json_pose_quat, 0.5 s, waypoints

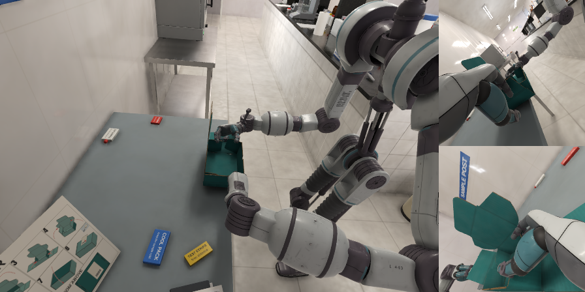R 524 -119 866, 3 100 5, 100 -3 -5, 48, tips 28 9 154, 24 101 155, 9 54 93. L 508 224 889, 13 -44 -89, 3 90 -44, 23, tips 21 -28 154, 22 -88 155, 9 -54 93. Base. Camera 605 801 1575, -4 -78 -63, -100 -1 8
{"right": {"position": [0.524, -0.119, 0.866], "rotation": [0.518, -0.507, -0.465, -0.508], "gripper": 0.048, "thumb": [0.028, 0.009, 0.154], "index": [0.024, 0.101, 0.155], "middle": [0.009, 0.054, 0.093]}, "left": {"position": [0.508, 0.224, 0.889], "rotation": [0.066, 0.002, 0.972, -0.225], "gripper": 0.023, "thumb": [0.021, -0.028, 0.154], "index": [0.022, -0.088, 0.155], "middle": [0.009, -0.054, 0.093]}, "base": [0.000, 0.000, 0.000]}

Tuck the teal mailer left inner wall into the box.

{"right": {"position": [0.530, -0.119, 0.860], "rotation": [0.516, -0.504, -0.468, -0.511], "gripper": 0.022, "thumb": [0.022, 0.027, 0.152], "index": [0.023, 0.089, 0.154], "middle": [0.009, 0.054, 0.087]}, "left": {"position": [0.509, 0.224, 0.888], "rotation": [0.065, 0.002, 0.972, -0.225]}}
